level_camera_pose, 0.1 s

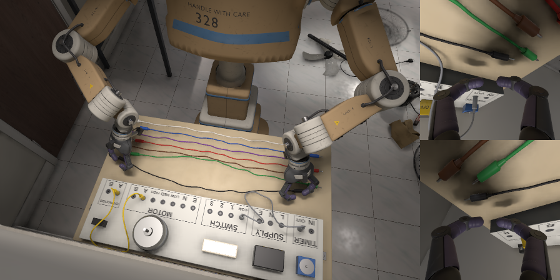R -359 852 345, -34 88 -32, 71 1 -70, 21, tips 0 -19 130, 0 19 130. L 255 850 220, 17 88 -44, 94 -2 33, 21, tips 0 19 130, 0 -19 131. Base. Camera 890, -3 89 45, 100 4 0
R410713336466588468571501430021t500500500i500500500 L564713305517588456594498533021t500500500i500500500 B500500500

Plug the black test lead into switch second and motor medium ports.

R410712337458588476553502415021t500499500i500501500 L564712306528588461583498555022t500500499i500499500
